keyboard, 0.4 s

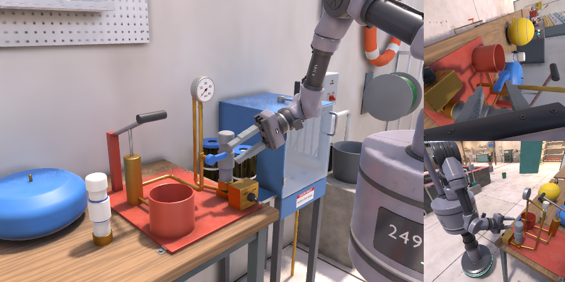R 69 329 932, -83 44 -34, -37 -89 -27, 45. Camera 499, 0 30 95, 100 0 0

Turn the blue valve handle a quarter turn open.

> a25 f5 s3 k2 j6 x5
